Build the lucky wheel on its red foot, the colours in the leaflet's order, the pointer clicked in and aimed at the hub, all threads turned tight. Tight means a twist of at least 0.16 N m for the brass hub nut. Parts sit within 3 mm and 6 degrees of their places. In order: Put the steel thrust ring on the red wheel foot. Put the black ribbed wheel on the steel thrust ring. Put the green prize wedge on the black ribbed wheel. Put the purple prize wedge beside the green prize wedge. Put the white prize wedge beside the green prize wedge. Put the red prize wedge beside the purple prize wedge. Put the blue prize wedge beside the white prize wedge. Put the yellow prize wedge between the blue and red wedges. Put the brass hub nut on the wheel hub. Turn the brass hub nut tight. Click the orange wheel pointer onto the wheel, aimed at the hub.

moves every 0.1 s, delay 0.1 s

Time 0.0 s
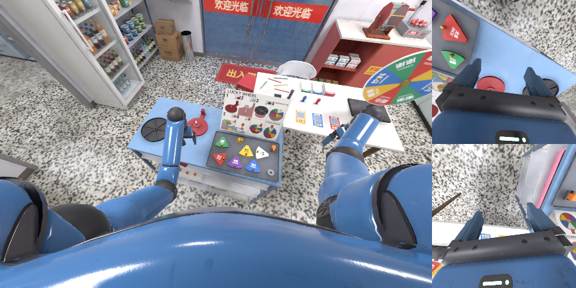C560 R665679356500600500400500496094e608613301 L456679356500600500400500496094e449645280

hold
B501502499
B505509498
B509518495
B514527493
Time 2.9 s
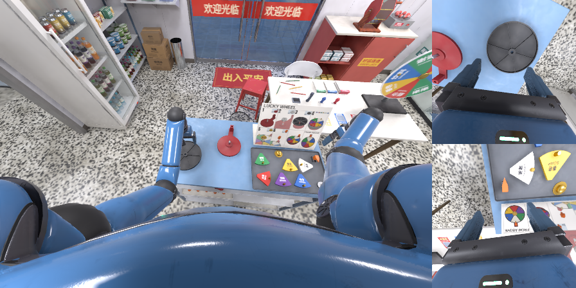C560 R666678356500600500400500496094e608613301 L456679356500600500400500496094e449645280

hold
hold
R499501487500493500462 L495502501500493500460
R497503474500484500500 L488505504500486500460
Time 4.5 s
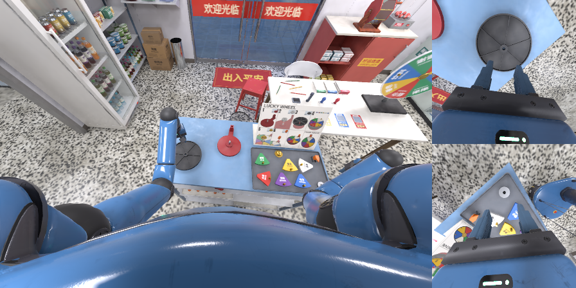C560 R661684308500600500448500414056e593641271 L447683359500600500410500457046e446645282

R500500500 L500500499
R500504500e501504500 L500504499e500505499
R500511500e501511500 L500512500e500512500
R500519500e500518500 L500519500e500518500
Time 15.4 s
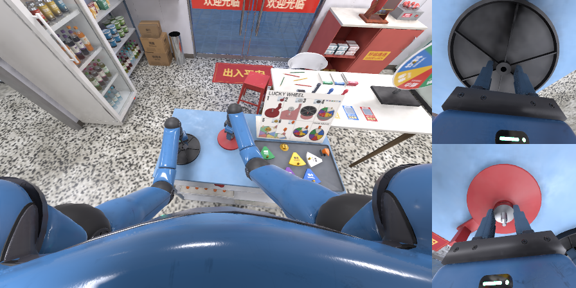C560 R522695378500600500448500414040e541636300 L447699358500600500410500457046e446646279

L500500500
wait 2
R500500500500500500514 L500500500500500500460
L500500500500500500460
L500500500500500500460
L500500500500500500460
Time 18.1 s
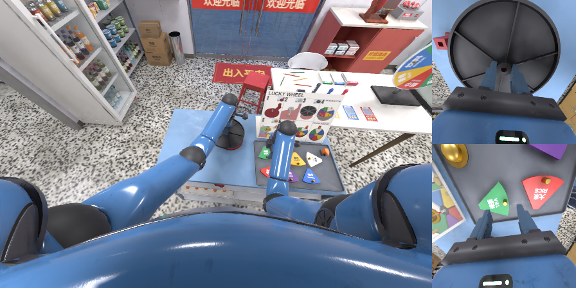C560 R575686343499600500494500400054e558650269 L518678376499600499478499402031e480619307

R500503500 L515503504501494499500
L507503502
L502501501
R500500499 L500500500500500500500
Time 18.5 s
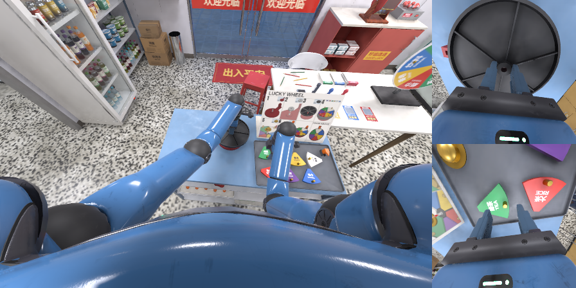C560 R576687344500600500494500400054e558650269 L523680378500600500483500401031e483615309

hold
hold
hold
hold
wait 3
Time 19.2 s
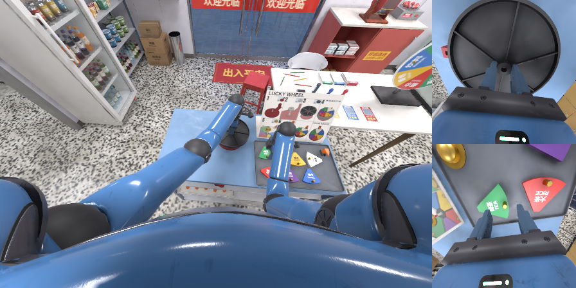C560 R576687344500600500494500400054e558650269 L522680378500600500484500401031e483614309

R500500499500500500471
R500502499 L499500499
R500504499 L499503499
R500505499 L499504500
R500505499 L500503500
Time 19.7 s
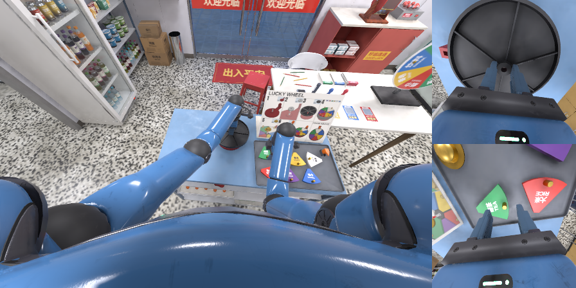C560 R576689343500600500494500400038e558651268 L522682378500600500484500401031e483615309

R500504499 L500503500
R500504499 L500504500
R500505499 L500504499
R500505499 L500504499
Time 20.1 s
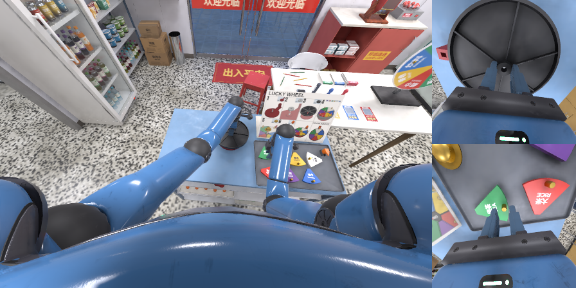C560 R576691343500600500494500400025e558651267 L522684378500600500484500401031e483614309

R500505500 L500504499
R500505500 L500504500
R500505499 L500504500
R500505499 L500503500
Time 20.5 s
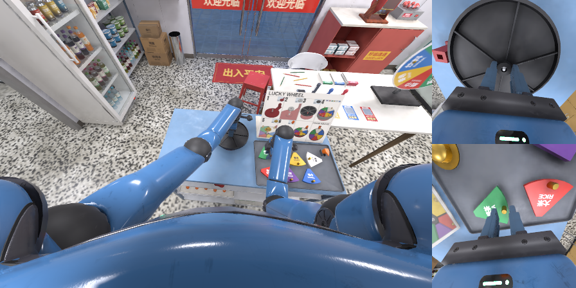C560 R576694343500600500494500400025e558651267 L522686378500600500484500401031e483613309

R500505500 L500503500
R499505499 L499503500
R499505499 L499504499
R500505500 L499504500
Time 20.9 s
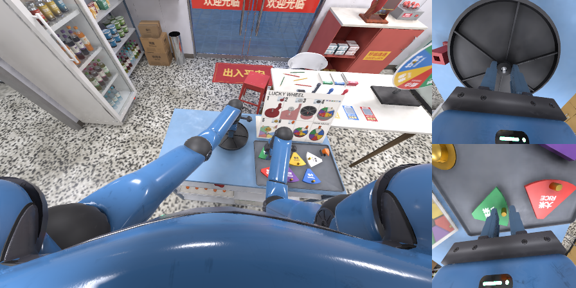C560 R576696343499600500494500400025e557651266 L522688378500600500484500401031e483613310

hold
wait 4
R499499499
hold
hold
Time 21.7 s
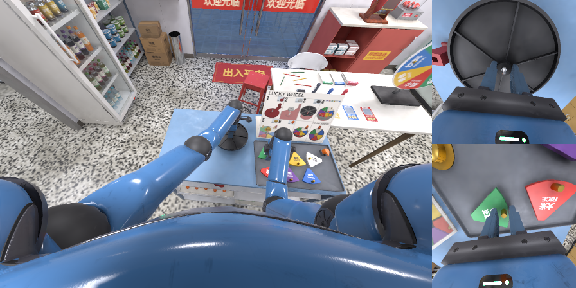C560 R576697343500600500494500400025e557651266 L522689378500600500484500401031e483612310

R499499500
hold
R500499500500500499475 L499500500500500500513
R500500500
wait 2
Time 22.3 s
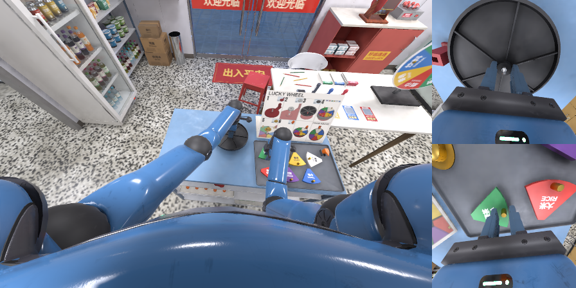C560 R576697343500600500494500400022e557651266 L522689378500600500484500401034e483612311

L500500499
hold
L501498499
L500489500
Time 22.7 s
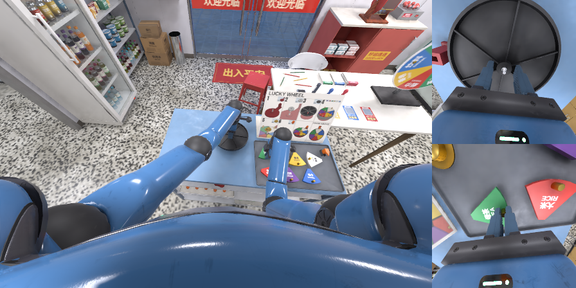C560 R576697343500600500494500400011e558651266 L522689378500600500484500401044e483612310

R500497499 L496480500500501500500
R500488499 L480478502500507500500
R499476500 L463481504500514500500
R495462503504503499500 L451485505500518500500
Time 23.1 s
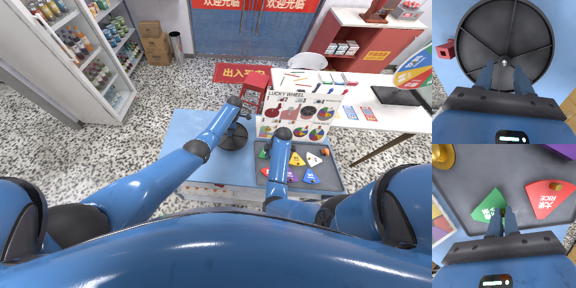C560 R575693343500600500494500400011e557651267 L516681379500600500476500403044e477619307

R489455507507509499500 L445488506500521500500
R475464516507521501500 L443489507499522500500
R462479526504534503500 L443489507499522501500
R456492532500540504500 L444489507500522501500
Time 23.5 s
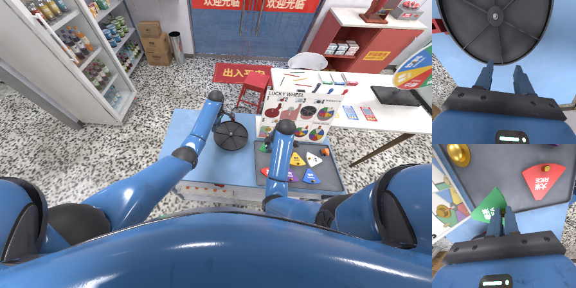C560 R568678348502600509470509405011e556650272 L493675381501600500447500415044e465626306

R454498534498541505500 L445490507500521501500
R453499534496542504500 L445489507500521500500
R453499533495542503500 L445489506500521500500
R453499533496542502500 L445489506500521501500
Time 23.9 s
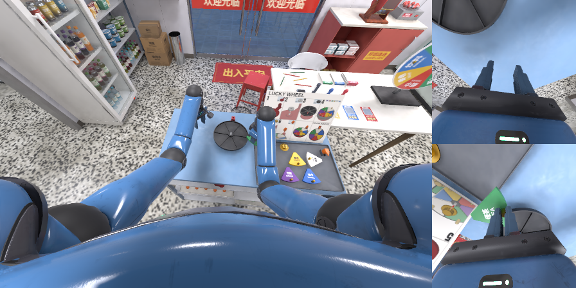C560 R547676362501600503419502441011e550644288 L468671384501600500423501437044e454628306

R453500533498542501500 L448489506500520501500
R454500533499543501500 L454490505499518500500
R454499533500542501500 L460492505500516500500
R455499533501541501500 L469493504500512501500
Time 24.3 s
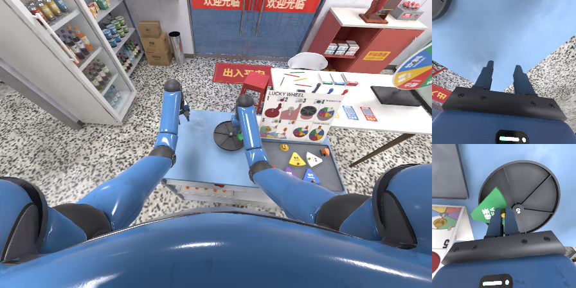C560 R527677377500600499400500501011e541634303 L447666386501600500408501462044e445626309

R456500531501540500500 L478495502500509501500
R461501528501537500500 L488497501500505500500
R467503524501531501500 L494498500500502500500
R478509516501520501500 L498498500
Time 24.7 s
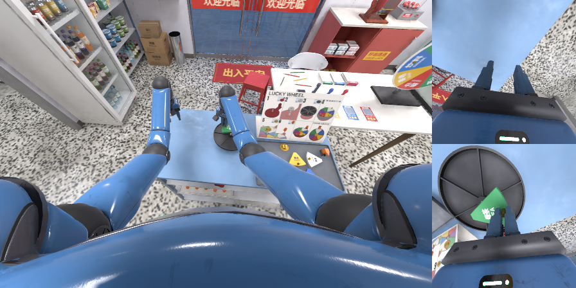C560 R508677390501600499417501556011e532620315 L438665387501600500404501473044e442625310

R489514508501510501500
R497513503500504500500
R500507501
R501503500
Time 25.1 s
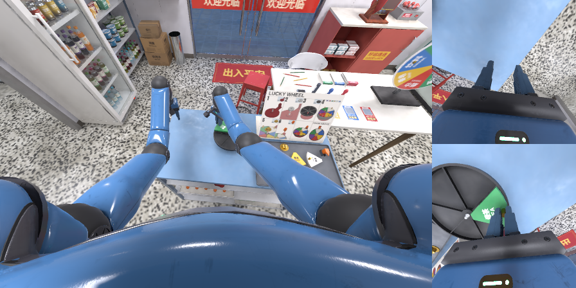C560 R504682393500600499426501567011e529616318 L438664387500600500404500473044e442625310

hold
hold
R500499500
hold
hold
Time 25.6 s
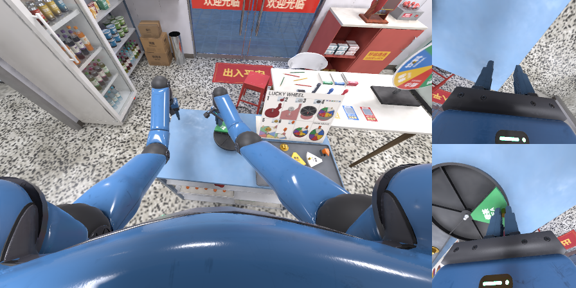C560 R504683393500600500426500567011e530616318 L438664387500600500404500473044e442625310

hold
hold
R501499500
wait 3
R501500499500501500500
R501501500
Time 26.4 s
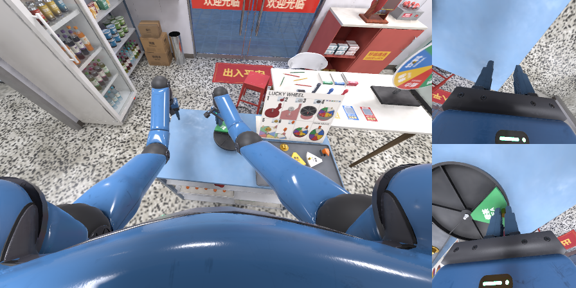C560 R504682393500600500426500567011e530616318 L438664387500600500404500473044e442625310

R502503500501501500500
R501504500
R500505500
R500504500
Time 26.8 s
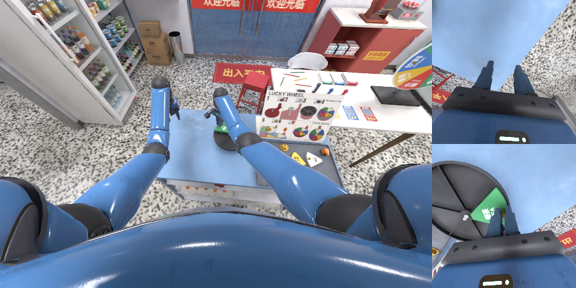C560 R504684393500600500427500568011e530616318 L438664387500600500404500473044e442625310

R500504499
R500504499
R500503500
R500501500
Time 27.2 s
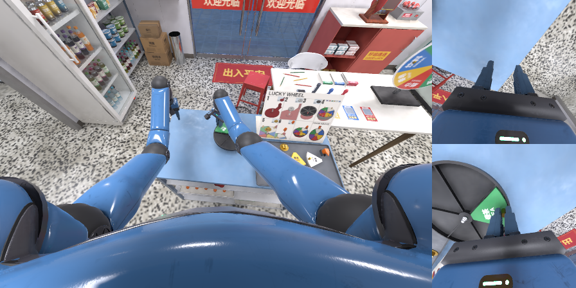C560 R505686393500600500427500568011e530616318 L438664387500600500404500473044e442625310

hold
hold
R500500500500500500515
hold
hold
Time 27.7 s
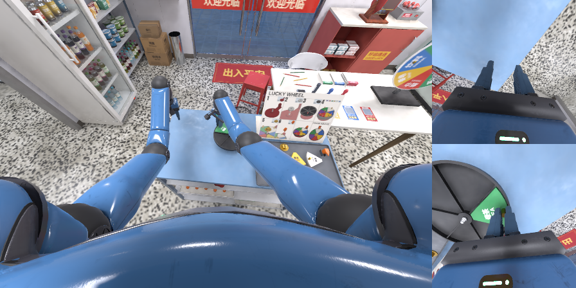C560 R504686393500600500427500568011e530616318 L438664387500600500404500473044e442625310

hold
hold
hold
R501493498500499500500
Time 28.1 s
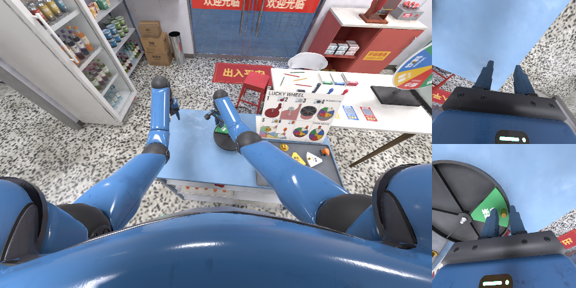C560 R504687393500600500427500568026e530616318 L438664387500600500404500473044e442625310

R503483496500498500500
R513482489500493500500
R528490476499484500500
R539497465499478500500
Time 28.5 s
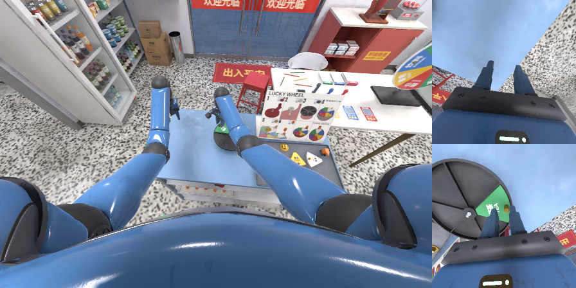C560 R509681390500600500421500561026e535625311 L438665387500600500404500473044e442625310

R544500461500475500500
R546501460500473500500
R546501460499473500500
R545501460499474499500
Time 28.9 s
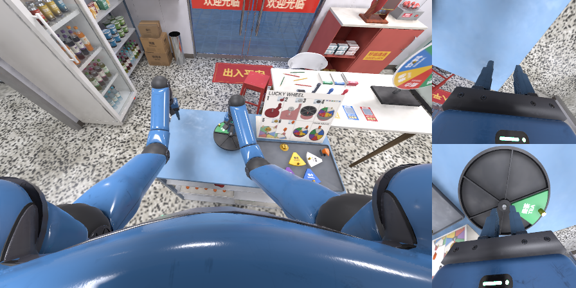C560 R528680374499600501404499527026e545640295 L438664387500600500404500473044e442625310

R545501460499474499500
R546501459500473499500
R546500459503473499500
R546500459504473498500
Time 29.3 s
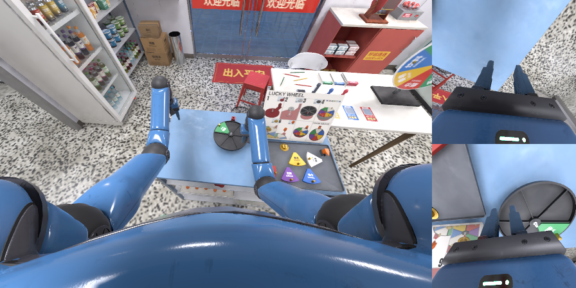C560 R548680356499600502401500488026e553648277 L438664387500600500404500473044e442625310

R546501459503474497500
R545501460502474497500
R545501460501473496500
R545500460501473496500
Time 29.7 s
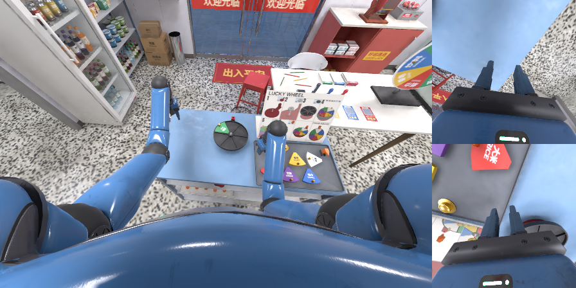C560 R567680339500600507413504450026e555652260 L438664387500600500404500473044e442625310

R545500460500474496500
R545501461498474495500
R545501462498475495500
R541503464497477496500
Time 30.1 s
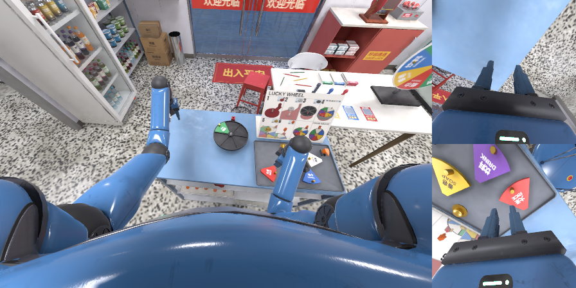C560 R587680322503600508440508420026e554653250 L438664387500600500404500473044e442625310

R536505468496479498500
R528510476495483500500
R518515486495490501500
R510514493495495502500
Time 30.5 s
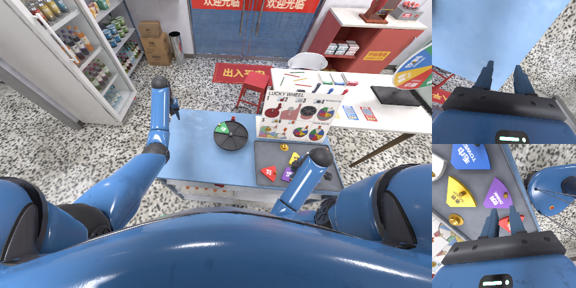C560 R601683310502600504465504407026e554653249 L438664387500600500404500473044e442625310

R504510497
R501505500
R500501500499500500500
hold
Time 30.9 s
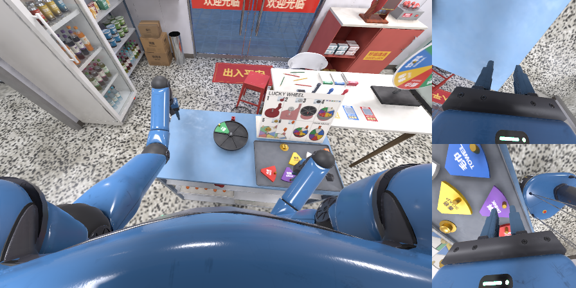C560 R603687309500600500467500406026e554653250 L438664387500600500404500473044e442625310

R500500500
L500500500
hold
hold
R500511499
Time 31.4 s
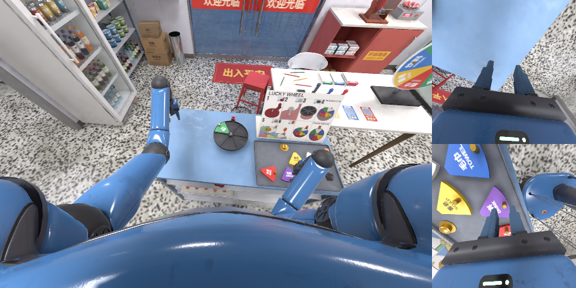C560 R603687309500600500467500406026e554653250 L438665387500600500404500473044e442625310

R500522498
R500523498
R500517499
R500509500
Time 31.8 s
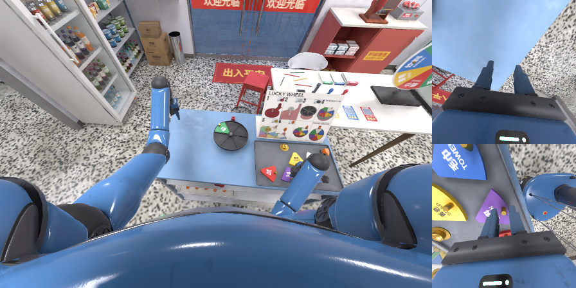C560 R603696309500600499467499406026e553653248 L438664387500600500404500473044e442625310

hold
R500500500
hold
R500500500500500500474
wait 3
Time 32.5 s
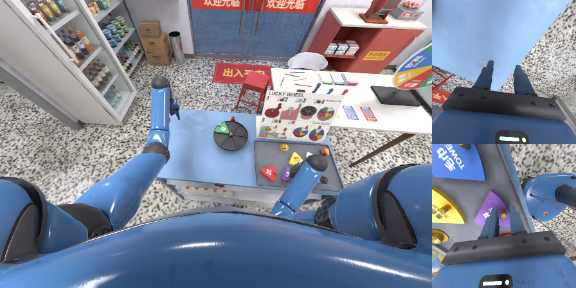C560 R603697309500600499467500406026e553653248 L438664387500600500404500473044e442625310

hold
hold
R500497500
R500487500
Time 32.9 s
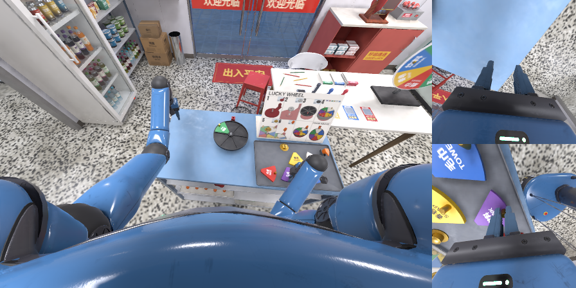C560 R603697309500600499467500406011e553653248 L438664387500600500404500473044e442625310

R499475500501500500500
R496462502505502497500
R489455505508504494500
R472465515508508496500
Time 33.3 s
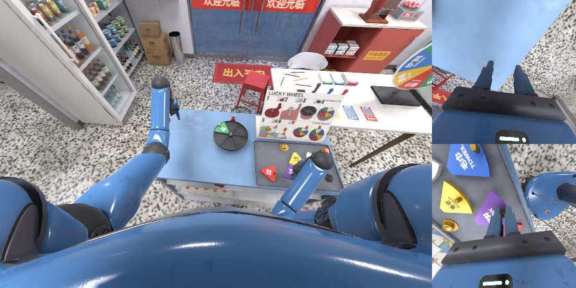C560 R600682310505600506465508407011e552653247 L438665387500600500404500473044e442625310

R457480525507513500500
R450492529505516503500
R449498531503517505500
R449501532502516506500
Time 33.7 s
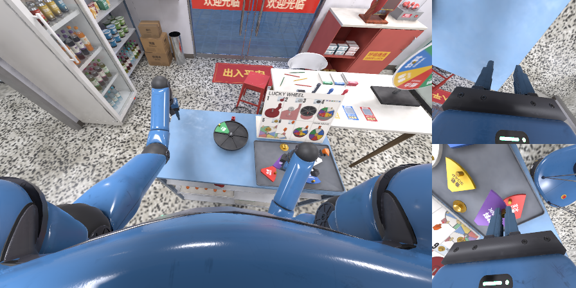C560 R580676322506599512445513418011e553653247 L438664387500600500404500473044e442625310

R448501532502516506500
R448500532502517506500
R447500532501517506500
R447500532500517506500
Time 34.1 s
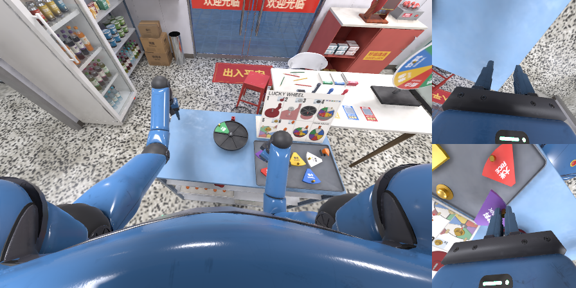C560 R558676336501599513425510435011e554652256 L438664387500600500404500473044e442625310

R447500532499517505500
R448500532497517504500
R448500532496517504500
R447500532495517503500
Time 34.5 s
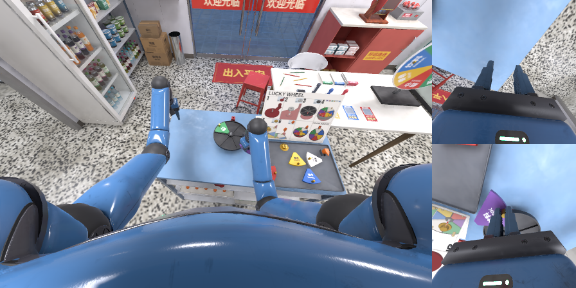C560 R535676349499600509410503456011e549650272 L438664387500600500404500473044e442625310

R447500532494517501500
R448500532494516500500
R450500531495516500500
R455501527498515500500
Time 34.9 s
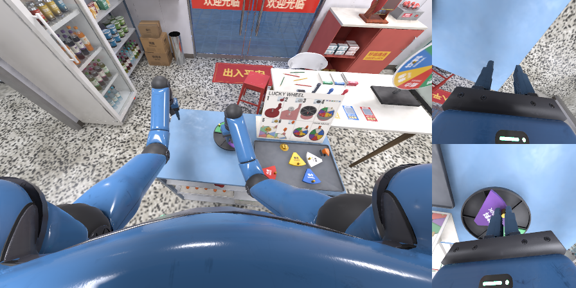C560 R512677363500600500402500479011e538641291 L438665387500600500404500473044e442625310

R462503523500512500500
R475509515500508501500
R487514507500505501500
R495513502
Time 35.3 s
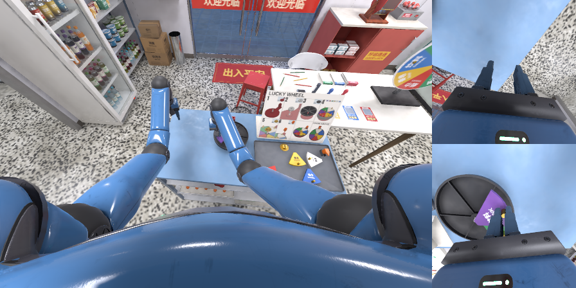C560 R501680370500600499400500492011e532635298 L438665387500600500404500473044e442625310

R499507500
R500503500
hold
hold
